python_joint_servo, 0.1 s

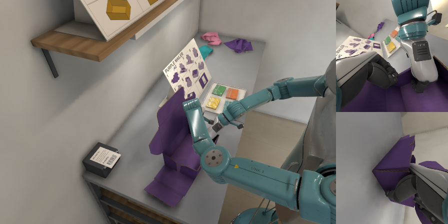R joints 46 40 -67 105 33 -41 -28, 510 -106 803, 57 -11 -81, 14 99 -3, 8, tips 14 33 122, 22 56 126, 4 57 123. L joints 75 -1 -74 55 79 -56 -33, 545 -109 880, 4 -1 -100, -17 99 -1, 0, tips 12 -37 123, 21 -48 125, 4 -46 123. Torso joints 297. Base. Camera 279 606 1667, 38 -62 -68, -86 -50 -2
right.servo_j([0.809, 0.692, -1.174, 1.825, 0.577, -0.712, -0.488])
right.gripper.move(0.008)
right.move_thumb(0.014, 0.033, 0.122)
right.move_index(0.022, 0.056, 0.126)
right.move_middle(0.004, 0.057, 0.123)
left.servo_j([1.307, -0.023, -1.284, 0.965, 1.386, -0.977, -0.576])
left.gripper.move(0.000)
left.move_thumb(0.012, -0.037, 0.123)
left.move_index(0.021, -0.048, 0.125)
left.move_middle(0.004, -0.046, 0.123)
torso.move(0.297)
base.move(0.000, 0.000, 0.000)

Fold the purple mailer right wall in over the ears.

right.servo_j([0.806, 0.682, -1.178, 1.807, 0.574, -0.702, -0.494])
right.gripper.move(0.000)
right.move_thumb(0.013, 0.038, 0.122)
right.move_index(0.022, 0.053, 0.126)
left.servo_j([1.285, -0.037, -1.285, 0.919, 1.390, -0.964, -0.618])
left.move_thumb(0.012, -0.038, 0.122)
left.move_index(0.021, -0.046, 0.124)
left.move_middle(0.004, -0.047, 0.124)
